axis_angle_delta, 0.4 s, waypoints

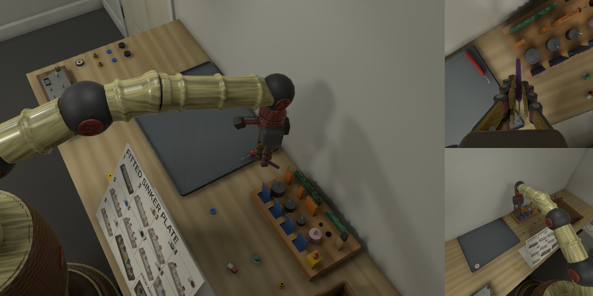R 826 62 165, -3 2 -100, -15 -99 -2, 10. Base. Camera 565 -600 1196, 12 57 -81, 98 -22 -1

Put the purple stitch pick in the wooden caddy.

position: 3.3 -7.9 1.0; rotation: 0.33 0.02 -0.94 42.8; gripper: 0.0
base: 0.0 0.0 0.0
